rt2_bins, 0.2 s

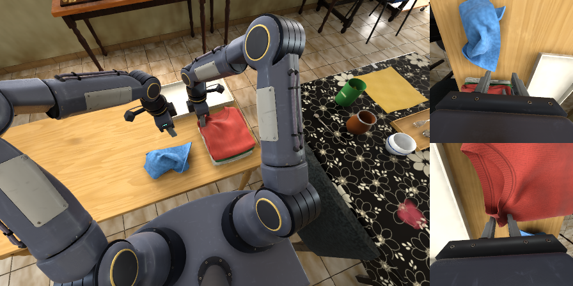R 493 -123 65, -15 0 -99, -99 -1 15, 25. L 453 0 134, 1 -14 -99, 100 1 0, 46. Base. Camera 35 -22 727, 45 -16 -88, -33 -94 0

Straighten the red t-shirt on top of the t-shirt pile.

0 134 128 128 128 128 128 152 128 128 128 128 128 128 149 128 128 128
